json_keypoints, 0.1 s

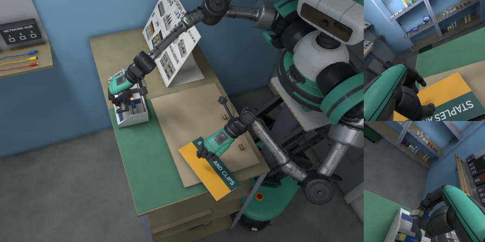R 712 -189 1008, -1 -6 -100, 98 -18 0, 9, tips 15 33 124, 23 57 125, 6 58 125, -10 43 56, -22 42 51. L 470 97 956, 15 -10 -98, -95 -30 -12, 26, tips 15 -19 124, 15 -75 126, 7 -44 74, -10 -40 66, -21 -39 60. Base. Camera 757 561 1926, -21 -53 -82, -94 34 3
{"right": {"points": [712.6, -181.9, 1127.3, 697.3, -186.8, 1007.5, 725.9, -191.9, 1007.5], "thumb": [14.6, 33.2, 124.0], "index": [23.3, 56.7, 124.7], "middle": [6.1, 57.8, 125.0], "ring": [-10.2, 43.0, 56.2], "little": [-22.0, 41.9, 50.7]}, "left": {"points": [451.3, 108.5, 1073.9, 448.1, 90.0, 953.3, 491.2, 103.7, 958.6], "thumb": [15.0, -18.8, 124.1], "index": [15.4, -75.0, 125.6], "middle": [6.6, -43.6, 74.2], "ring": [-9.7, -40.2, 65.7], "little": [-21.2, -38.7, 59.8]}, "base": [0.0, 0.0, 0.000]}

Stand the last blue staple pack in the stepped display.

{"right": {"points": [726.0, -169.8, 1105.5, 713.8, -191.3, 987.7, 733.7, -193.5, 987.7], "thumb": [16.6, 45.4, 120.5], "index": [22.1, 50.4, 122.2], "middle": [6.0, 52.0, 123.3], "ring": [-10.6, 42.5, 56.0], "little": [-21.6, 41.9, 50.6]}, "left": {"points": [458.4, 111.9, 1062.3, 445.4, 102.5, 941.2, 489.2, 114.1, 944.1], "thumb": [15.4, -19.1, 124.1], "index": [15.5, -74.2, 125.6], "middle": [6.6, -43.6, 74.3], "ring": [-9.7, -40.3, 65.9], "little": [-20.9, -38.7, 59.8]}, "base": [0.0, 0.3, 0.000]}
